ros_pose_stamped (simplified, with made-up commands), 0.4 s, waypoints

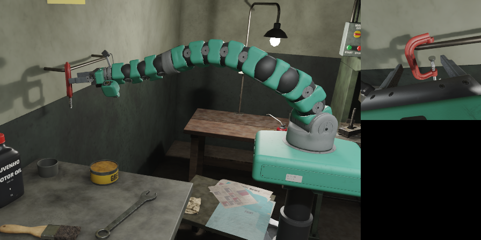R 24 925 1220, -21 97 -15, 98 21 0, 97. Camera -1177 220 1526, 92 20 -33, 23 -97 5
pose: {position: {x: 0.0239, y: 0.9248, z: 1.2197}, orientation: {x: -0.475, y: -0.590, z: -0.411, w: 0.507}}
gripper: {position: 0.0968}

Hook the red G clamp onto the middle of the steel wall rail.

pose: {position: {x: 0.0197, y: 0.9463, z: 1.2161}, orientation: {x: -0.475, y: -0.588, z: -0.415, w: 0.507}}
gripper: {position: 0.0758}
